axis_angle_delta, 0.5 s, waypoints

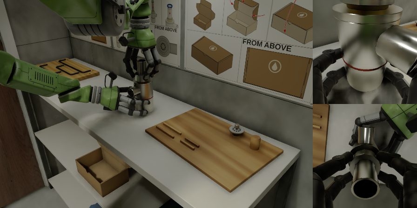R 586 -42 138, -1 1 -100, 12 99 0, 36, tips 19 -26 147, 18 26 147, -18 26 146, -18 -25 147. L 585 -40 32, 59 -76 -27, -79 -62 0, 56, tips 18 37 146, 18 -35 146, -18 -36 146, -18 38 146. Base. Camera -93 -475 426, 78 44 -45, 48 -88 -3

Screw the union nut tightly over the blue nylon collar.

right position: 0.0 -0.1 5.2; rotation: -0.06 -0.47 0.88 1.3; gripper: 4.7; thumb: -0.1 -0.6 0.0; index: 0.0 0.6 0.0; middle: 0.0 0.5 0.0; ring: 0.0 -0.7 0.0
left position: 0.0 0.0 0.0; rotation: -0.26 -0.16 0.95 0.5; gripper: 4.1; thumb: 0.0 -3.1 -0.9; index: 0.0 4.6 -2.0; middle: 0.1 4.7 -2.1; ring: 0.0 -4.7 -1.7
base: 0.0 0.0 0.0
